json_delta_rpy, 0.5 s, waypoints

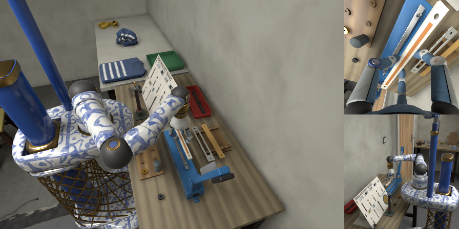R 423 -140 899, 1 -1 -100, 100 0 1, 40, tips 0 -13 147, 30 19 148, -30 19 148. Base. Camera 219 -726 1642, 20 70 -69, 95 -30 -2

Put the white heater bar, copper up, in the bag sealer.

{"arm": {"position": {"x": -10.4, "y": -1.4, "z": -13.1}, "rotation": {"roll": -2.0, "pitch": -2.6, "yaw": 0.1}, "grip": 0.18, "thumb": {"thumb_x": 0.0, "thumb_y": 4.8, "thumb_z": -1.9}, "index": {"index_x": -2.3, "index_y": -4.2, "index_z": -0.6}, "middle": {"middle_x": 1.7, "middle_y": -3.2, "middle_z": -0.4}}, "base": {"forward": 0.0, "left": -0.1, "turn_left": 0.0}}
